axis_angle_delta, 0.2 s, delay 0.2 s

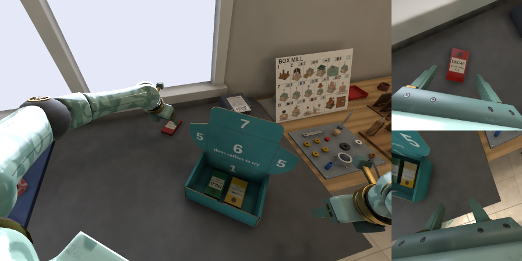R 431 -192 151, 24 12 -96, 50 -87 1, 57. L 624 399 75, 44 1 -90, 0 -100 -1, 89. Base. Head 25 46. Camera 127 34 630, 63 29 -72, 42 -91 0

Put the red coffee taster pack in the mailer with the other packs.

right position: 0.0 0.0 0.0
left position: 0.4 -0.4 -1.8; rotation: -0.03 0.08 -1.00 0.5; gripper: 8.3
base: 0.0 0.0 0.0
